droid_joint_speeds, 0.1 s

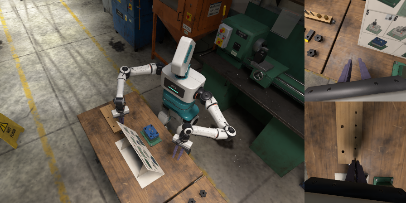R joints 98 28 -100 75 -82 86 156, 555 -173 963, 1 0 -100, -94 35 -1, 5. L joints 72 66 -61 115 -109 93 56, 489 342 1001, 34 8 -94, 22 -98 0, 26. Torso joints 381. Base. Camera 1111 630 2310, -50 -44 -75, -69 72 4

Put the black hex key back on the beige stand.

[0.00, 0.00, 0.00, 0.00, 0.00, 0.00, 0.00, 0.77, 0.00, 0.00, 0.00, 0.00, 0.00, 0.00, 0.00, 0.80, 0.000, 0.000, 0.000, 0.00]
